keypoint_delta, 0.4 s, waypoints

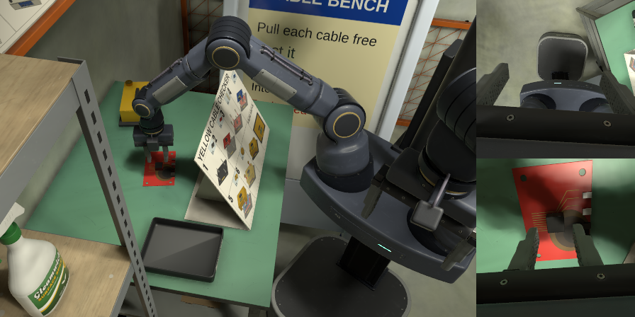R -213 936 843, 0 100 0, 100 0 7, 40. L 252 476 299, 0 100 0, -75 0 66, 110. Base. Camera 987, 3 74 67, 100 -4 0

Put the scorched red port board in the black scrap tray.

R502534499498499501498500502 L500500499 B500500500
